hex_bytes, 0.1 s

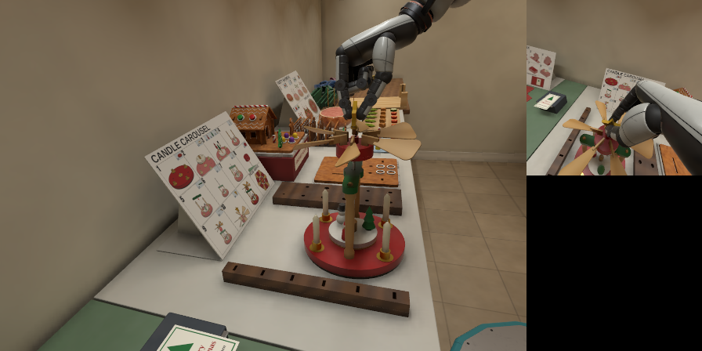R 169 155 626, -23 91 -34, -91 -8 41, 0, tips 22 53 176, 23 77 178, 9 64 89, -15 61 79, -31 60 73. Base. Camera 485, -4 41 91, 100 10 0

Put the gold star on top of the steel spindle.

7FB7F78017FC7FE80EFFF800800800800800800800800800800800800800800800800800800
